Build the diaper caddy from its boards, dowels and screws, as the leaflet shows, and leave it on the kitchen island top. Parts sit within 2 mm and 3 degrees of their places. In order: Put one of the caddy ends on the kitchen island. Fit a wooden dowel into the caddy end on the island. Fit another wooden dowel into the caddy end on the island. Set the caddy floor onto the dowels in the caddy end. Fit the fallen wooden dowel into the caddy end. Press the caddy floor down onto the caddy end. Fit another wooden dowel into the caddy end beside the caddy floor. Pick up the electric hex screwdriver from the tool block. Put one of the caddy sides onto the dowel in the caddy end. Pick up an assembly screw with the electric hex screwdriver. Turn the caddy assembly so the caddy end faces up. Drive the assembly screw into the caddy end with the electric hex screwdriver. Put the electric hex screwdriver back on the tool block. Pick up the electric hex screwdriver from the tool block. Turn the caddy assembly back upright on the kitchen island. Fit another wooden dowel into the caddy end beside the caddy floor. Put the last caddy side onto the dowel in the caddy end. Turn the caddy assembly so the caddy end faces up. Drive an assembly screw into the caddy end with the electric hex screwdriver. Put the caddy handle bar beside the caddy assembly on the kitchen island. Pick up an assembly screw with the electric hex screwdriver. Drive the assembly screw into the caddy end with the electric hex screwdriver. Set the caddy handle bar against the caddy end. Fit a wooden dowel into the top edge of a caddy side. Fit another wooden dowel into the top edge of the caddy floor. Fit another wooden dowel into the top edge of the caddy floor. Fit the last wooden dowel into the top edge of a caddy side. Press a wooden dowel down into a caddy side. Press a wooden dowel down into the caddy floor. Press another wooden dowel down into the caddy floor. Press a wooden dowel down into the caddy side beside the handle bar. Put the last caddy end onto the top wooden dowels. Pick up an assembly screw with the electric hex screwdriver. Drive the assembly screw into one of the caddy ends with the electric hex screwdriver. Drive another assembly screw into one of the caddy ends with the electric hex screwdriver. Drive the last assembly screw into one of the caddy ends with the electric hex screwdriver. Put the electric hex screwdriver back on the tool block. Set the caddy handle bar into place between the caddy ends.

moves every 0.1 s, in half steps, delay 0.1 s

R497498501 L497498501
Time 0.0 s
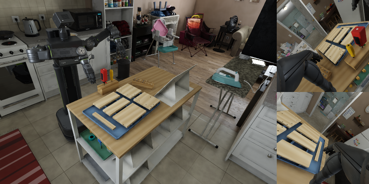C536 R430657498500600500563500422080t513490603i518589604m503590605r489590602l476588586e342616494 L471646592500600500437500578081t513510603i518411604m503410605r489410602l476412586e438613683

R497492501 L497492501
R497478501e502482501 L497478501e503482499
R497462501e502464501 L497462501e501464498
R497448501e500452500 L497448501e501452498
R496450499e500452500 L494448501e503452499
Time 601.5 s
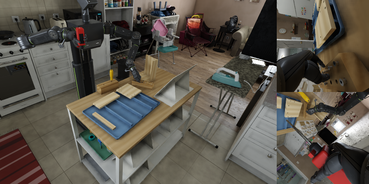C536 R425589502577505437563510577031t513497605i521544600m504538600r488540599l476548590e309608528 L522701577564576504493500600011t512477605i513445605m506463562r492466555l482467550e505621657

Lt500494500i500503500
L501502503t500495500i500499500
Lt500495500
Lt501494500
Lt501494500
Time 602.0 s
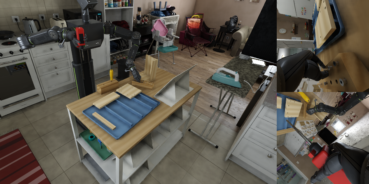C536 R424589502577504437563510577031t513497605i521544600m504538600r488540599l476548590e309608528 L522701577564576504493500600002t512470605i513447605m506463562r492466555l482467550e505621657

Lt501496498i500504499
Lt502495498i501505499m500500498r500500498l501500499
Lt501494498i501507499m500500497l501500498
Lr500500497
Lm500500497
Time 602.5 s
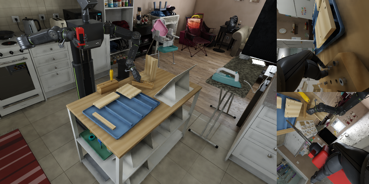C536 R425589502577505437563510577031t513497605i521544600m504538600r488540599l476548590e309608528 L522701577564576504493500600000t512468605i513449605m506463560r492466554l482467548e505621657

L499498502t501494498l500499499
L499496502r500499499l500499499
L499490502
L499482502m500500499l500500499
L499476502
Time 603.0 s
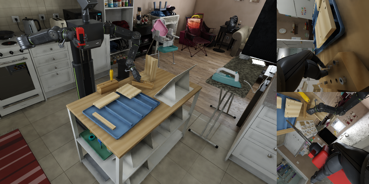C536 R425589502577505437563510577031t513497605i521544600m504538600r488540599l476548590e309608528 L522701577564577504493500600000t512467604i513451605m506463558r492465552l482466547e505620657

L499474502
L501472503
L501474503
L501480503
hold
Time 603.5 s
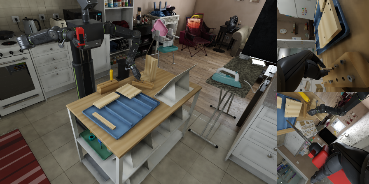C536 R425589502577505437563510577031t513497605i521544600m504538600r488540599l476548590e309608528 L522695577564577504493500600000t512467604i513450605m506463557r492465551l482467546e506617659

hold
hold
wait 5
L500478510503504502500e504474505
L503462524509508504500t500496499i501504498
L506462558516520511500e506448558
